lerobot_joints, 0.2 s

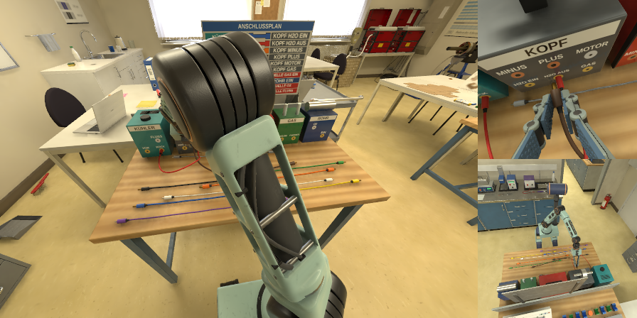R joints -45 26 -21 96 -14 29 38, 629 240 116, 57 0 -82, 0 -100 0, 17. Torso joints 252. Base. Head -9 41. Camera 3 123 546, 74 -11 -66, -15 -99 0
{"j1.pos": -44.9, "j2.pos": 25.5, "j3.pos": -21.2, "j4.pos": 95.8, "j5.pos": -13.5, "j6.pos": 29.4, "j7.pos": 38.3, "grip.pos": 12, "t1.pos": 252.3, "forward.pos": 0.0, "left.pos": 0.0, "turn_left.pos": 0.0, "pan.pos": -8.6, "tilt.pos": 41.3}

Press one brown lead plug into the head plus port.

{"j1.pos": -44.5, "j2.pos": 26.3, "j3.pos": -21.2, "j4.pos": 94.9, "j5.pos": -13.5, "j6.pos": 29.2, "j7.pos": 38.1, "grip.pos": 0, "t1.pos": 252.3, "forward.pos": 0.0, "left.pos": 0.0, "turn_left.pos": 0.0, "pan.pos": -8.5, "tilt.pos": 41.3}
